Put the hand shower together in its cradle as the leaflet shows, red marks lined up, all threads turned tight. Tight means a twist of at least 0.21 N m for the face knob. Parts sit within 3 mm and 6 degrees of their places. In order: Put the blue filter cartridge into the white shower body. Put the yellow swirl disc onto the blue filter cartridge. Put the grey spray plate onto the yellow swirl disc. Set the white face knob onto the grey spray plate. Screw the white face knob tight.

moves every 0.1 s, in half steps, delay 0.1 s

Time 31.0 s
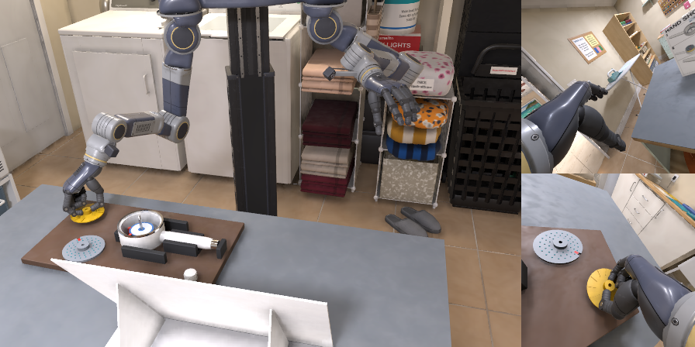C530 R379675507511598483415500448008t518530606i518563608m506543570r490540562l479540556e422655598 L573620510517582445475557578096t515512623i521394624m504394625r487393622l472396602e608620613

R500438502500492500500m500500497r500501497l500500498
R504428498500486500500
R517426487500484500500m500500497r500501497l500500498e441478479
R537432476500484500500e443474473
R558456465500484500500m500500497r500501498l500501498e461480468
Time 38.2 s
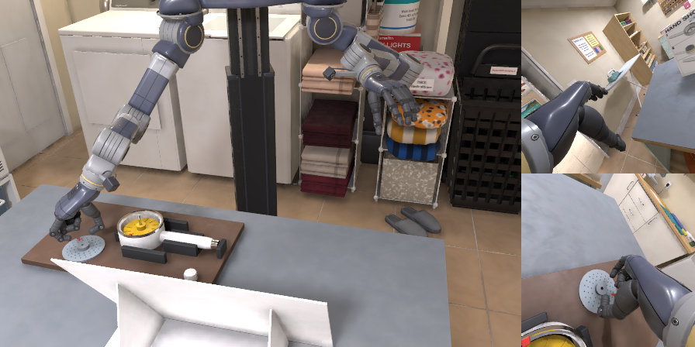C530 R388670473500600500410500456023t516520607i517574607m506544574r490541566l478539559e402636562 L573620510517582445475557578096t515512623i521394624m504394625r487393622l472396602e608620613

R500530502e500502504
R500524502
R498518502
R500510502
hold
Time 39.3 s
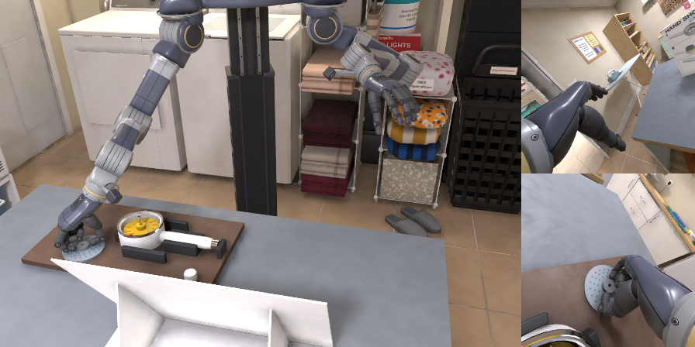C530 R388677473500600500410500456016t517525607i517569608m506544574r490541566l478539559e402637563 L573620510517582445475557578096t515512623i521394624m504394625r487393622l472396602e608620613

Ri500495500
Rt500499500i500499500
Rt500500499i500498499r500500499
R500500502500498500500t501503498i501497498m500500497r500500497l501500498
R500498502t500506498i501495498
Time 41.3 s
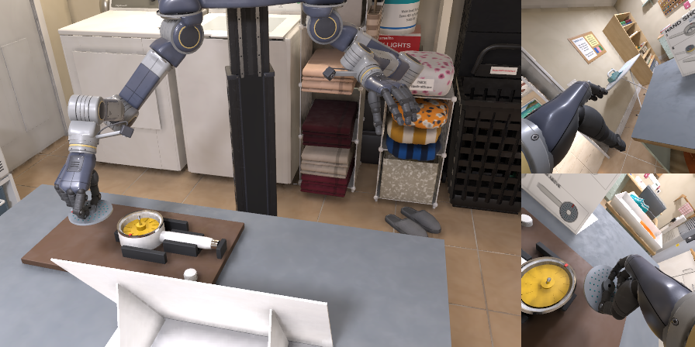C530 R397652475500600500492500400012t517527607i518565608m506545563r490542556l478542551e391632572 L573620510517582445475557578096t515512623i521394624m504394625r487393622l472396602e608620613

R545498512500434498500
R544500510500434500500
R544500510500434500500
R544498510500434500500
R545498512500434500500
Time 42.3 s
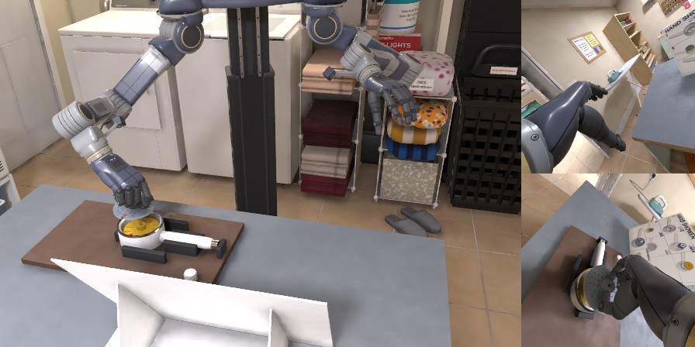C530 R421654480500600500589500455012t517527607i518565608m506545563r490542556l478542551e389624562 L573620510517582445475557578096t515512623i521394624m504394625r487393622l472396602e608620614

hold
R500502504
hold
hold
hold
R498502500500502500500
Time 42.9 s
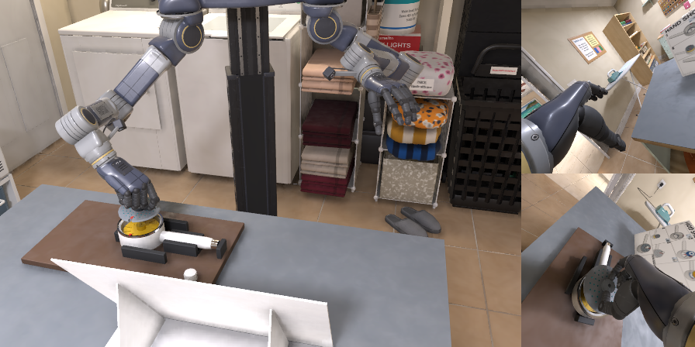C530 R423655480500600500592500460012t517527607i518565608m506545563r490542556l478542551e391625560 L573620510517582445475557578096t515512623i521394624m504394625r487393622l472396602e608620614

R496504498500506500500
R496506498500506502500
R496506498500506502500
R498506500
R498508502
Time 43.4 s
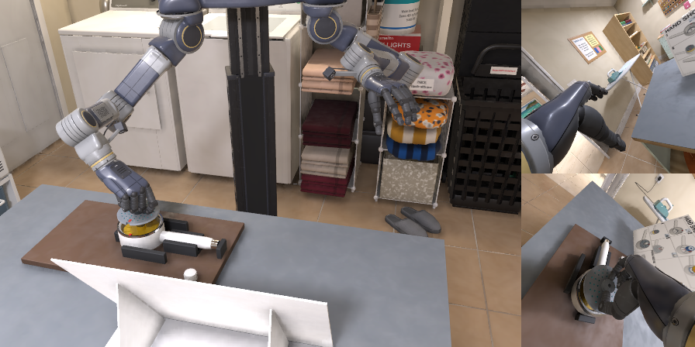C530 R422657479499600500590501456012t517527607i518565608m506545563r490542556l478542551e391625561 L573620510517582445475557578096t515512623i521394624m504394625r487393622l472396602e608620614

R500508502
R500506502
R500506502
R500506502
hold
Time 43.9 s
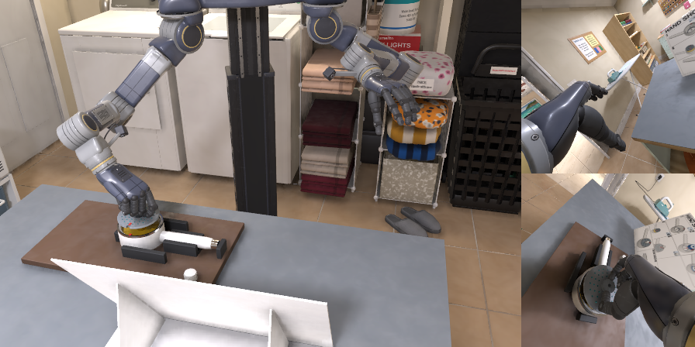C530 R422659479499600500590501456012t517527607i518565608m506545563r490542556l478542551e391626561 L573620510517582445475557578096t515512623i521394624m504394625r487393622l472396602e608620614

hold
hold
R500508502
R500516502
R500516504
R500510502
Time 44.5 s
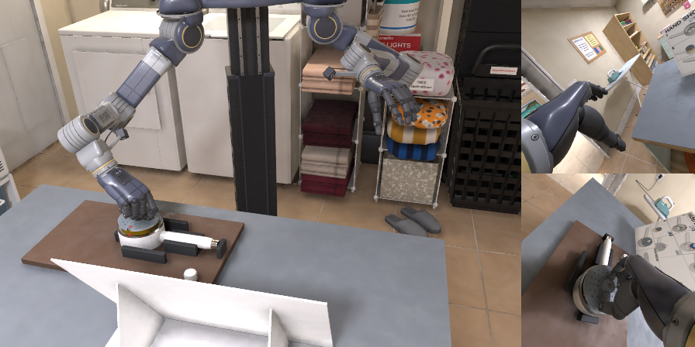C530 R422662479499600500590501456012t517527607i518565608m506545563r490542556l478542551e392627562 L573620510517582445475557578096t515512623i521394624m504394625r487393622l472396602e608620614

R500508502
R500508502
R500506502
R500504502
R500502502
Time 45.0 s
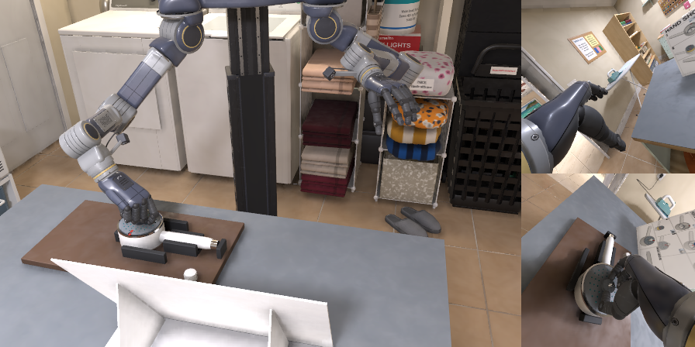C530 R422664479499600500590501456012t517527607i518565608m506545563r490542556l478542551e393628562 L573620510517582445475557578096t515512623i521394624m504394625r487393622l472396602e608620614

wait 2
Rt501502499i501496498r500501500
Rt500500501i500499500r500500499
Rt500498500i500501500r500499500
Rt499497500i499503500r500499500
Rt499495501i499504500
Rt499492500i499509500m500499503r500500502l500499501
Rt497489502i498515502m500500506r500499503l501497503
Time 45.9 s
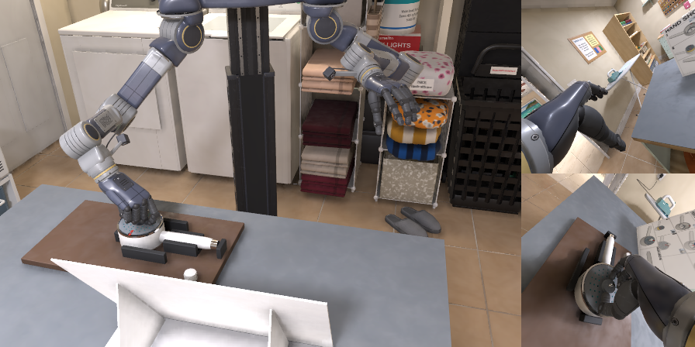C530 R422665479499600500590501456017t517524607i517568607m506545563r490541556l478542551e393628562 L573620510517582445475557578096t515512623i521394624m504394625r487393622l472396602e608620614

Rt498487502i498516502m500500506r500499507l501498505
Rt498489502i498513502m500500506l500499503
Rt500492501i499509501m500499505l500500502
Rt500495501m500499504r500500502l500500502
R498504502t501497501i499501501m500500503r500500502
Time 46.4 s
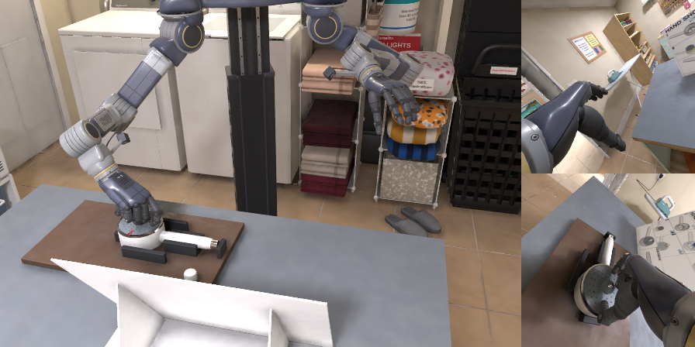C530 R422664479499600500590501456039t514511609i515586609m506544572r490540563l478539556e393628562 L573620510517582445475557578096t515512623i521394624m504394625r487393622l472396602e608620614

R498494502t501498501i499499501r500500502
R498478504t502499501i500497501r500500502l500500502
R498462502t501503499i500495500e488484495
R500456502t501505499i501495500e486480493
R500456502t500505499i501496500l501500501
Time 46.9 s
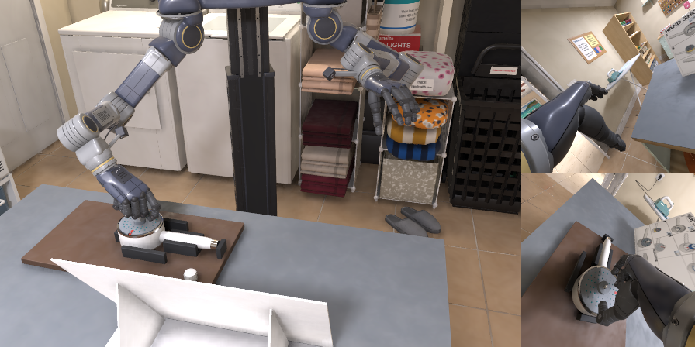C530 R422659479499600500590501456038t516510609i515583610m506544574r490540566l478539559e391626561 L573620510517582445475557578096t515512623i521394624m504394625r487393622l472396602e608620613

R500456502i500498499
R502468502i500499499
R502486502
R500496502
hold
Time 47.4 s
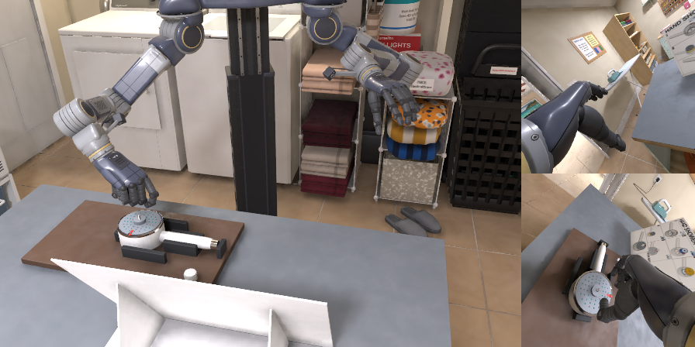C530 R422651479499600500590501456032t515515609i516580609m506544574r490540566l479539559e389623560 L573620510517582445475557578096t515512623i521394624m504394625r487393622l472396602e608620613

hold
Rt500499501i500501502m500500501
Rt501496507i501506509m499501511
Rt503487513i502516515m498514534
Rt499479514i506522513m499537547
Rt498480508i507517506m501557538
Rt499487502i506508501m502543519
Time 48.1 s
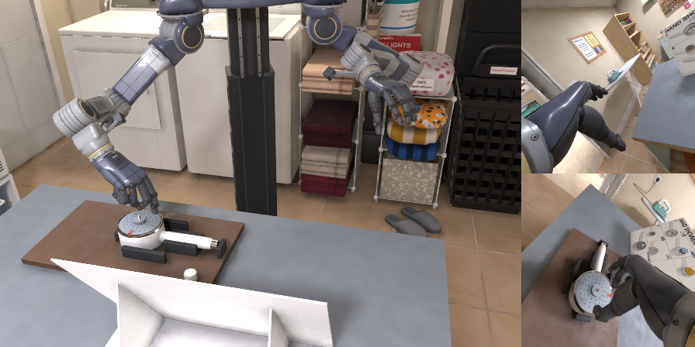C530 R422651479499600500590501456070t516498624i519601625m504565617r490540566l479539559e389623560 L573620510517582445475557578096t515512623i521394624m504394625r487393622l472396602e608620613

Rt500494498i503503499m501527502
Rt500497499m500512499
Rm500508499
hold
R506498496500506500500t500513501i500488501m500490500
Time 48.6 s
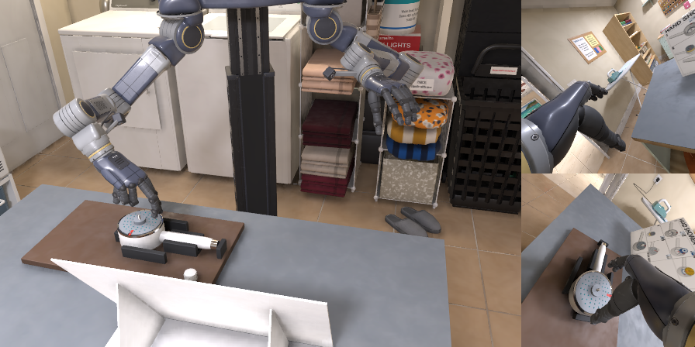C530 R422651479499600500590501456096t515488623i523606624m506606625r490540566l479539559e389623560 L573620510517582445475557578096t515512623i521394624m504394625r487393622l472396602e608620613

R519498483500516500500t500517501i500483501m500488500
R537498466498524500500t500515501i500485501m500488500
R552498450498528500500t500512500i500487500m500488500
R563498439500528500500t500514500i500487500m500488500
R571498433500528500500t500514500i500488500m500488500e534480448
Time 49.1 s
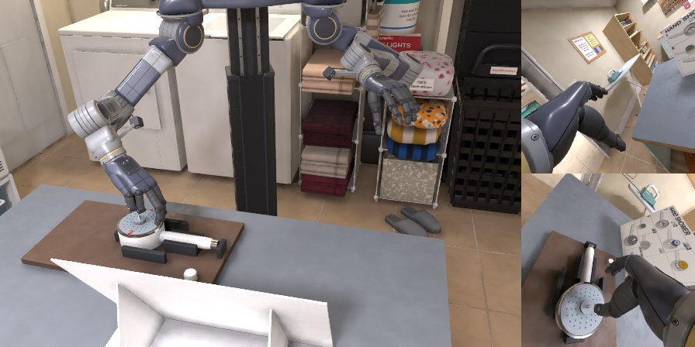C530 R431651470500600500580501440065t515507624i523586625m506589625r490540566l479539559e393623556 L573620510517582445475557578096t515512623i521394624m504394625r487393622l472396602e608620613

R575500429498530500500t500512500i500489500m500488500e540476446
R575502427498530500500t500502500i500495500m500489500
R571514431498528500500t500502500i500496500m500495500
R563536439498528500500t500498500i501500500m501500500
R548550456498528500500t500504500i500497500m500499500r500500499l500500499
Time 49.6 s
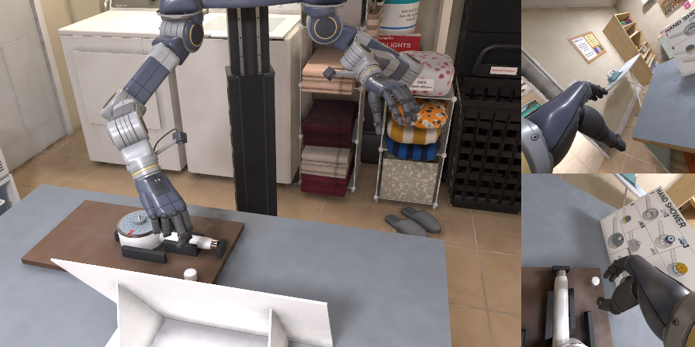C530 R451654450500600501561501421040t515519624i523573625m506574625r490540566l479539559e405617541 L573620510517582445475557578096t515512623i521394624m504394625r487393622l472396602e608620614

R525550477496528500500t500502500i500499500m500498500r499500500l500500501
R508538492496524500500t500503500l500500501
R500520500t500507499i500497500m500496499r500500499l500500499
R500504502t500501500i500501500m500499500r501500500l500500499
R500500502500500500500i500501500l501500500
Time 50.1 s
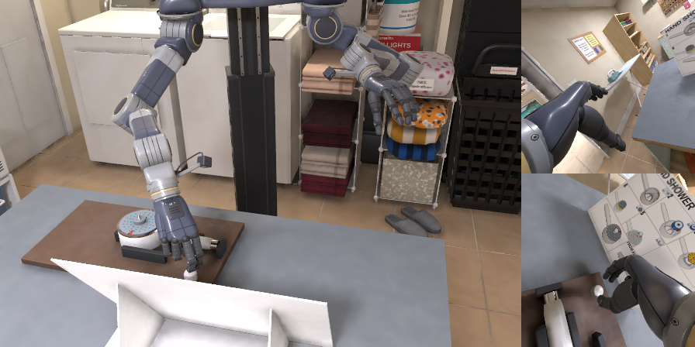C530 R456664445500600500545500411032t515524624i524571625m506572625r490540566l479539559e412620539 L573620510517582445475557578096t515512623i521394624m504394625r487393622l472396602e608620614

Rr500500501l500500501
Rt500498500
R498506502
R496520502
R496532500
